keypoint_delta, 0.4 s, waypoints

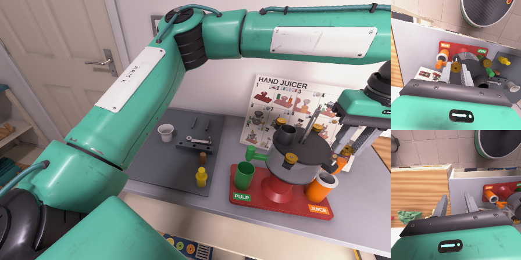R 602 204 82, 0 100 0, -99 0 11, 43. L 318 269 260, 0 100 0, -98 0 21, 25. Base. Head 36 40. Camera 565, 0 64 76, 100 0 0

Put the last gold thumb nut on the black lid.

R500500499500500500500500500 L500516500509499498491499502 B500500500 E500500
